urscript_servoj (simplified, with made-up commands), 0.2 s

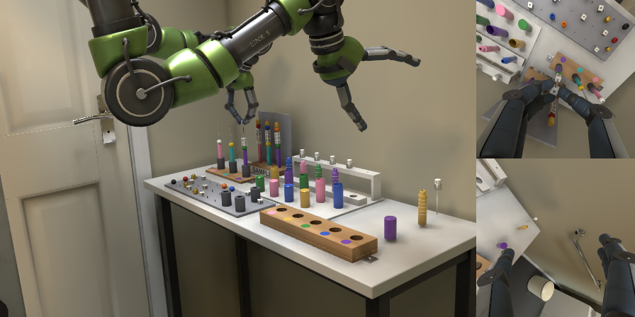R joints 16 2 118 9 -104 13, 579 -349 299, 78 -24 -58, 47 -39 79, 126, tips 0 -75 146, 12 74 147, -12 74 147. L joints -5 36 55 -33 -108 -66, 654 221 186, 3 -5 -100, -42 91 -5, 3, tips 0 12 145, 12 -11 147, -12 -7 147. Torso joints 779. Base. Camera -174 -952 416, 55 80 -24, 81 -58 -7
right: servoj([0.2823, 0.0375, 2.0542, 0.1567, -1.8116, 0.2337])
right: rq_move(0)
right: set_thumb([0.000, -0.075, 0.146])
right: set_index([0.012, 0.074, 0.147])
right: set_middle([-0.012, 0.074, 0.147])
left: servoj([-0.0881, 0.6351, 0.9651, -0.5835, -1.8929, -1.1520])
left: rq_move(248)
left: set_thumb([0.000, 0.012, 0.145])
left: set_index([0.012, -0.011, 0.147])
left: set_middle([-0.012, -0.007, 0.147])
set_torso([0.779])
set_base([0.000, 0.000, 0.0000])

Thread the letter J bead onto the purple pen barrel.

left: servoj([-0.0833, 0.6293, 0.9322, -0.5750, -1.8518, -1.1300])
left: rq_move(255)
left: set_thumb([0.000, 0.008, 0.143])
left: set_index([0.012, -0.005, 0.145])
left: set_middle([-0.012, -0.007, 0.146])
set_base([0.000, 0.000, 0.0003])
